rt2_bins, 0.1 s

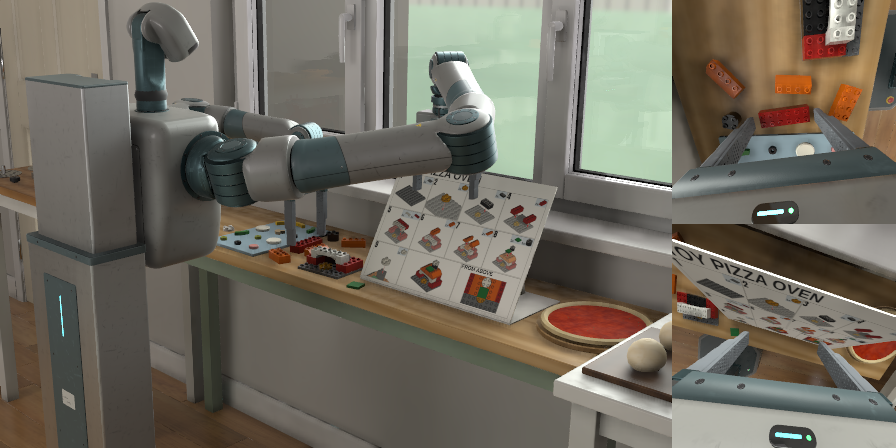R 543 -374 242, 0 0 -100, 13 -99 0, 128. L 581 94 36, 0 0 -100, -100 -9 0, 110. Base. Camera -1018 -1534 692, 70 67 -26, 69 -72 0

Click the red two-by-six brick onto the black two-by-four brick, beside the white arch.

0 128 128 128 128 128 128 0 128 127 127 128 128 128 37 128 128 128
